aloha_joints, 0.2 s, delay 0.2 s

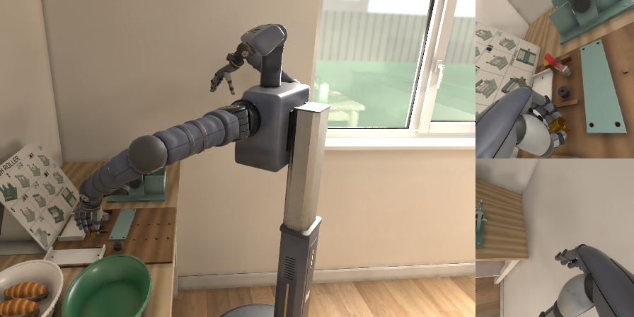R joints 81 73 -43 120 -99 98 -139, 456 -336 417, 0 0 -100, 100 0 0, 96, tips 15 -12 123, 21 106 124, 4 106 125, -13 107 122, -28 104 102. L joints 80 86 -115 95 113 -23 -40, 451 464 52, 0 0 -100, -88 47 0, 18, tips 16 -31 124, 21 -65 126, 3 -64 126, -12 -59 122, -28 -61 109. Torso joints 816. Base. Camera -498 1188 731, 46 -82 -34, -86 -50 4
[1.405, 1.500, -1.999, 1.658, 1.974, -0.400, -0.694, 0.19, 0.016, -0.031, 0.124, 0.021, -0.065, 0.126, 0.003, -0.064, 0.126, -0.012, -0.059, 0.122, -0.028, -0.061, 0.109, 1.419, 1.281, -0.756, 2.094, -1.732, 1.706, -2.428, 1.00, 0.015, -0.012, 0.123, 0.021, 0.106, 0.124, 0.004, 0.106, 0.125, -0.013, 0.107, 0.122, -0.028, 0.104, 0.102, 0.816, 0.000, 0.000, 0.000]

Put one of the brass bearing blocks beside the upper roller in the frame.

[1.490, 1.431, -1.929, 1.780, 1.679, -0.520, -0.339, 0.04, 0.017, -0.052, 0.117, 0.021, -0.051, 0.122, 0.004, -0.055, 0.123, -0.012, -0.058, 0.122, -0.028, -0.060, 0.109, 1.419, 1.282, -0.756, 2.095, -1.731, 1.706, -2.427, 1.00, 0.015, -0.012, 0.123, 0.021, 0.106, 0.124, 0.004, 0.106, 0.125, -0.013, 0.107, 0.122, -0.028, 0.104, 0.102, 0.816, 0.000, 0.000, 0.000]
